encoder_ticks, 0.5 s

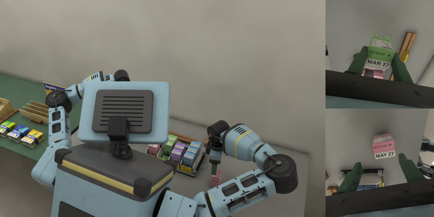R joints 150 52 -117 119 -75 79 141, 445 -244 125, 1 0 -100, -98 -19 -1, 72. L joints 138 46 -93 95 104 -99 -42, 530 261 204, 0 0 -100, 100 -3 0, 46. Torso joints 369. Base. Camera -403 -454 1104, 70 38 -61, 44 -90 -5
3751,2640,721,3402,1191,2950,3649,72,3621,2573,985,3126,3227,922,1565,46,369,0,0,2048

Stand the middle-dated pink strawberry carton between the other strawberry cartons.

3750,2688,713,3430,1165,2960,3657,72,3597,2434,1040,3156,3243,924,1151,43,369,0,0,2048
